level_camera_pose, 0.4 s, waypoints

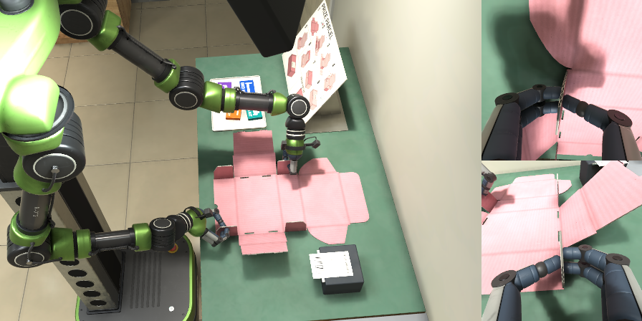R -86 1390 756, 80 59 5, 7 0 -100, 0, tips 0 -7 128, 12 8 130, -12 7 130. L 119 1397 999, -10 99 -1, 7 0 -100, 0, tips 0 7 128, 12 -7 130, -12 -7 130. Base. Camera 1434, -3 80 59, 100 3 0
R479848439580559505507500400000t500500500i500500500m500500500 L530849500490599499507500400000t500500500i500500500m500500500 B500500500

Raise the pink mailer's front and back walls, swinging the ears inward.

R482846439561579505508500400000t500511492i500491495m500492495 L527847499510599501507500400000t500489493i500509495m500509494
